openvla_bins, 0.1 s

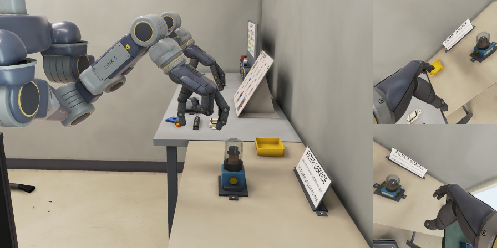R 34 -5 911, 1 96 29, 97 6 -23, 71, tips 15 4 124, 24 89 125, 6 90 125, -10 40 66, -21 39 60. L 56 -124 1303, 0 96 28, -98 -5 19, 96, tips 15 12 123, 21 -106 124, 4 -106 125, -13 -107 122, -28 -104 102. Base. Camera 491, -1 -96 -28

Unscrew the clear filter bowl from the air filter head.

133 129 137 128 142 131 163 128 122 128 128 132 128 128 131 129 128 127 130 128 128 129 130 136 133 128 140 132 255 128 128 128 128 128 128 128 128 128 128 128 128 128 128 128 128 128 128
